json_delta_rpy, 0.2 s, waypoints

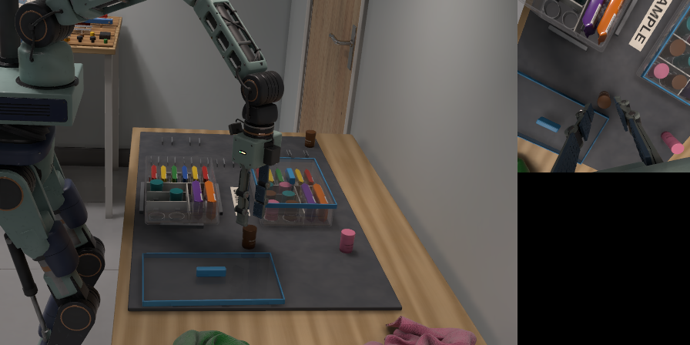R 507 -375 96, -1 -1 -100, 70 71 -1, 45. Base. Camera 298 -1783 822, 14 90 -41, 99 -12 8

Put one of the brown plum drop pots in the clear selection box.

{"arm": {"position": {"x": 0.1, "y": 0.2, "z": 0.3}, "rotation": {"roll": -0.2, "pitch": -0.2, "yaw": 0.1}}, "base": {"forward": -0.1, "left": -0.2, "turn_left": 0.0}}
